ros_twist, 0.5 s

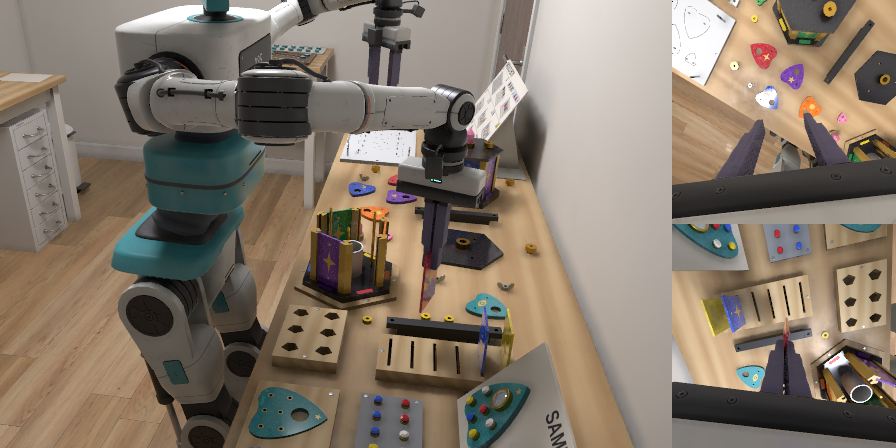R 503 -212 175, 1 -1 -100, -95 31 -1, 3. L 350 390 287, -1 0 -100, 69 -72 0, 61. Base. Camera 471 -1092 683, -13 88 -46, 99 17 4

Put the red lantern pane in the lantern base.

right_twist: {linear: {x: -0.174, y: 0.174, z: 0.100}, angular: {x: 0.01, y: 0.01, z: -0.99}}
right_gripper: {position: 0.000}
left_twist: {linear: {x: 0.000, y: 0.000, z: 0.000}, angular: {x: 0.00, y: 0.00, z: 0.00}}
left_gripper: {position: 0.061}
cmd_vel: {linear: {x: 0.000, y: 0.000}, angular: {z: 0.000}}
